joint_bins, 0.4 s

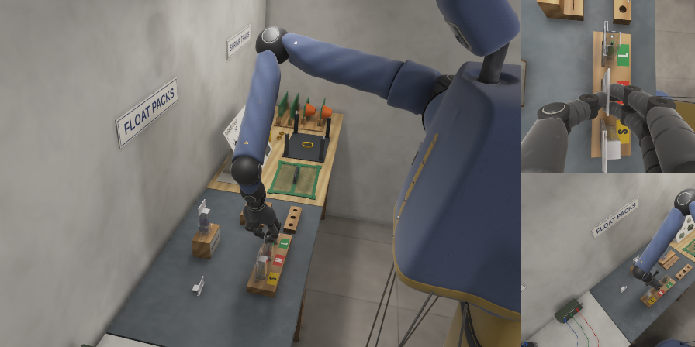R joints 101 17 -136 116 -69 -1 3, 577 -198 144, -9 -37 -92, -100 2 9, 0, tips 0 -12 176, 15 9 178, -15 9 178. Torso joints 937. Base. Camera 288 994 1103, 22 -84 -50, -96 -27 3

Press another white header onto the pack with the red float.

127 128 127 127 128 127 127 0 128 128 128 128 128 128 128 128 128 128 128 128 128
